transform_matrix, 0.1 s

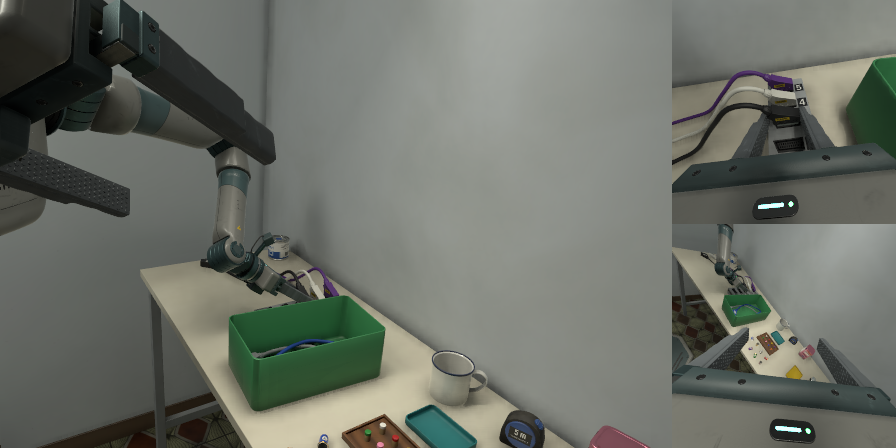R 564 -230 550, 30 83 -48, 90 -8 42, 128. L 475 550 62, 58 57 -59, 70 -71 1, 55. Camera 737 -546 627, -16 94 -30, 98 19 8
right matrix: -0.311 0.902 0.299 0.564 0.557 -0.082 0.827 -0.230 0.770 0.423 -0.477 0.550; gripper: 0.128
left matrix: 0.413 0.704 0.577 0.475 0.418 -0.710 0.567 0.550 0.809 0.006 -0.588 0.062; gripper: 0.055

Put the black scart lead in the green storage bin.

right matrix: -0.313 0.901 0.301 0.560 0.556 -0.083 0.827 -0.232 0.770 0.426 -0.474 0.550
left matrix: 0.404 0.705 0.582 0.470 0.403 -0.709 0.579 0.550 0.821 0.001 -0.571 0.078; gripper: 0.045
